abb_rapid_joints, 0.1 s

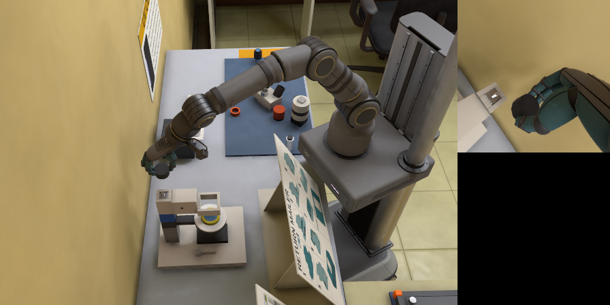R joints 9 30 11 72 -25 43 23, 638 -44 291, 2 -9 -100, 97 -23 4, 30, tips 13 16 104, 18 60 105, 3 58 105. Torso joints 573. Base. Camera 792 702 1225, -27 -59 -76, -89 45 -3
MoveAbsJ [9.4,30.0,11.2,72.1,-25.3,42.7,23.2], vmax, fine, tool0;
g_MoveTo 30.4;
Set_thumb [13.2,15.7,104.2];
Set_index [17.5,59.6,105.4];
Set_middle [2.6,57.8,105.4];
Set_torso [573.3];
Set_base [0.0,0.0,0.0];

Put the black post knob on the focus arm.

MoveAbsJ [8.6,35.5,14.4,62.2,-21.2,48.8,20.1], vmax, fine, tool0;
g_MoveTo 15.4;
Set_thumb [13.2,32.7,100.2];
Set_index [17.5,48.6,102.4];
Set_middle [3.6,50.8,102.4];
Set_base [-0.1,0.0,0.0];
